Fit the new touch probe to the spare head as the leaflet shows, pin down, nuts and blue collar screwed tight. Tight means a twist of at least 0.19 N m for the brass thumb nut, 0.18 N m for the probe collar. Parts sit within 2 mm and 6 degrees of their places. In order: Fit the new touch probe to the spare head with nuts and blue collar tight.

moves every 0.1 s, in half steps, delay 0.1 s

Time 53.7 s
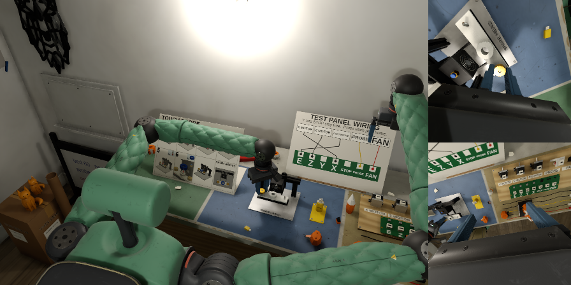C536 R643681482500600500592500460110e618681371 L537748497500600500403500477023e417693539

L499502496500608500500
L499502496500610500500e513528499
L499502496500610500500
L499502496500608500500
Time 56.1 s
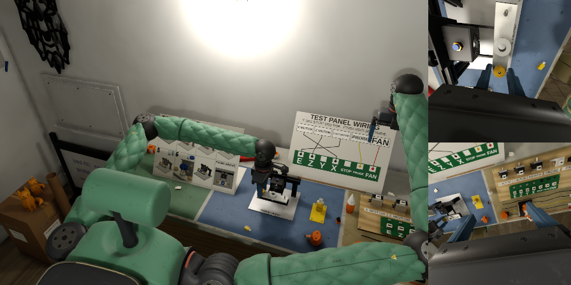C536 R643681482500600500592500460110e618681371 L537748496500600500468500405033e417686538

L497496499500390500500
L497498499500388500500e511474489
L497496499500388500500
L497496497500390500500e511468485
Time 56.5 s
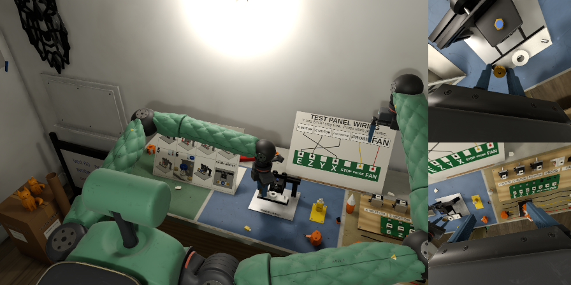C536 R643681482500600500592500460110e618681371 L537748496500600500548500412033e417679536

L497498497500390500500
L497496499502388499500
L499496498500388500500e513468482
L497496499500390500500
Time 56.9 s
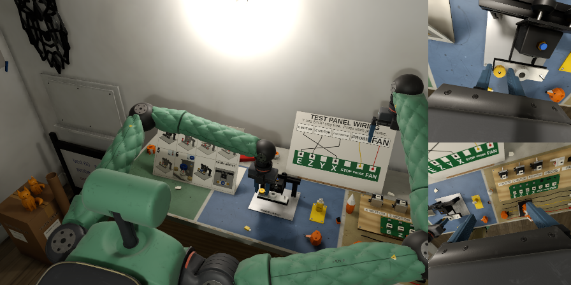C536 R643681482500600500592500460110e618681371 L537749496500600500597500474033e417670532

L497494499500388500500
L497496499499392498500e514466480
L497498499500398500484
L497496499502436499500
